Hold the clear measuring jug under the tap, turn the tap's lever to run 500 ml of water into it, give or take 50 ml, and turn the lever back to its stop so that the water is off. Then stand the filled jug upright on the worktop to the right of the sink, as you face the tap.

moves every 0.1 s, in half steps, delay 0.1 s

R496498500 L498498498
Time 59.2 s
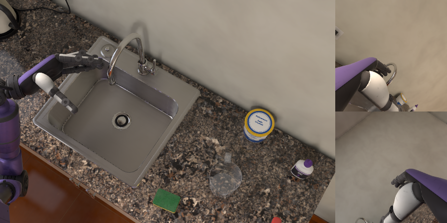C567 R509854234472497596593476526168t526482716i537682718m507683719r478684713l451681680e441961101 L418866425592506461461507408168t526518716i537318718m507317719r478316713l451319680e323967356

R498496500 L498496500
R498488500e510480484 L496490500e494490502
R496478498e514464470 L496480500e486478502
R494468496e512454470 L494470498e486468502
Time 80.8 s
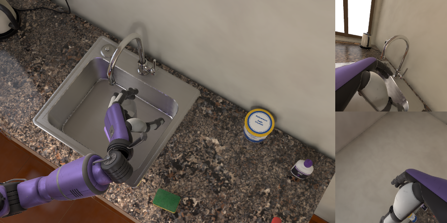C567 R509784234472497596593476526168t526481716i537682718m507683719r478684713l451681680e446874075 L474901421556561556570501428131t526497718i541340719m511339719r483430616l463432604e348907329

L559452577504500494500e589466545
L553456583504498494500e583464547
L545460587e575462547
L539466591502500496500e567460549
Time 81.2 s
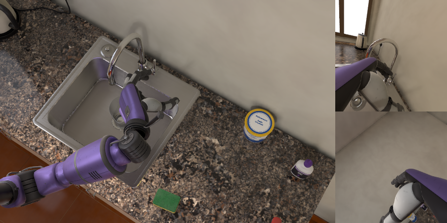C567 R509784234472497596593476526168t526481716i537682718m507683719r478684713l451681680e446874075 L487893440556559558572501430131t526497718i541340719m511339719r483430616l463432604e363900339

L533472592e559460549
L523482578502502496500e547466539
L515490560e534472529
L507506540
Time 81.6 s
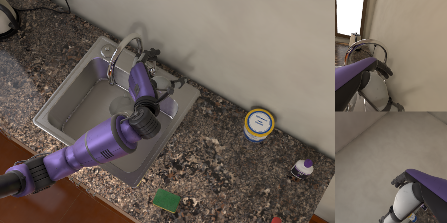C567 R509784234472497596593476526168t526481716i537682718m507683719r478684713l451681680e446874075 L494889457557558558572500430131t526497718i541340719m511339719r483430616l463432604e371893348

L502518524
L500534510
L498538502
L498540498
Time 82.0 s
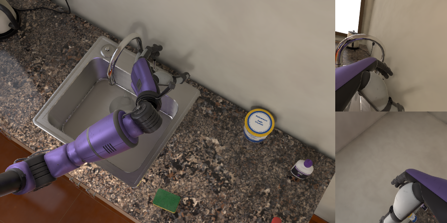C567 R509784234472497596593476526168t526481716i537682718m507683719r478684713l451681680e446874075 L495895461558558558571500430131t526497718i541340719m511339719r483430616l463432604e370894348

L498532498
L498518498
hold
hold
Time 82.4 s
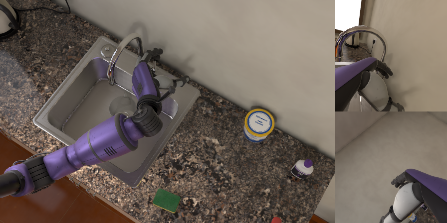C567 R509784234472497596593476526168t526481716i537682718m507683719r478684713l451681680e446874075 L495900461558557559571500430131t526497718i541340719m511339719r483430616l463432604e369895347

hold
L492498492
L488498486e512494502
L486498484
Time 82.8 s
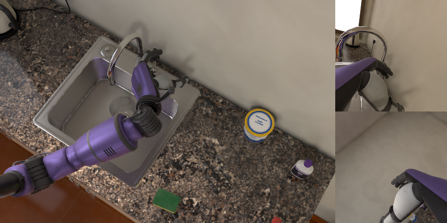C567 R509784234472497596593476526168t526481716i537682718m507683719r478684713l451681680e446874075 L494900459558557558571500430131t526497718i541340719m511339719r483430616l463432604e368895347

L488498488
L492500490m500502500
Lm499503499
Lm499504499
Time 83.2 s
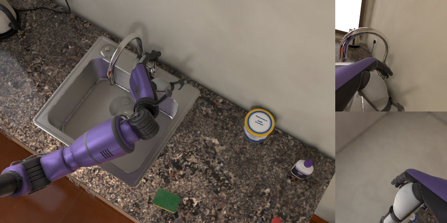C567 R509784234472497596593476526168t526481716i537682718m507683719r478684713l451681680e446874075 L493900458558557558570500429132t526497718i541340719m512337720r483430616l463432604e366896346

Lm499505499
hold
L492498492m499506500
L490498486
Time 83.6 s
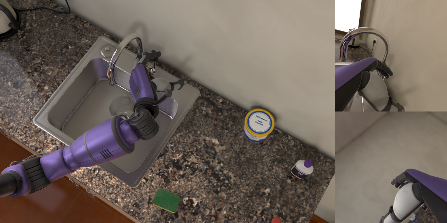C567 R509784234472497596593476526168t526481716i537682718m507683719r478684713l451681680e446874075 L493900457559557558570500429132t526497718i541340719m512338719r483430616l463432604e365896346

L490500484m498506500
L492500486m498506499
L494500490
Lm499506499
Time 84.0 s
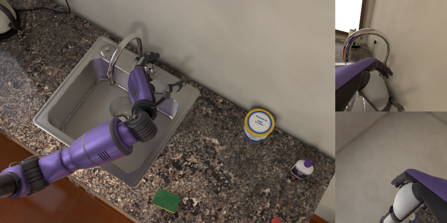C567 R509784234472497596593476526168t526481716i537682718m507683719r478684713l451681680e446874075 L491900456558557558570500429131t526497718i541340719m511339719r483430616l463432604e364897345

Lm499506500
hold
Lm499506500
hold
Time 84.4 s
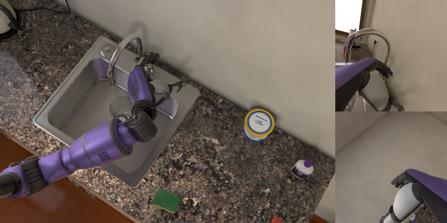C567 R509784234472497596593476526168t526481716i537682718m507683719r478684713l451681680e446874075 L491900456558557558570500429131t526497718i541340719m511339719r483430616l463432604e364897345

L498492496m499507499
L498474496
L498454496
L496438494e544480509
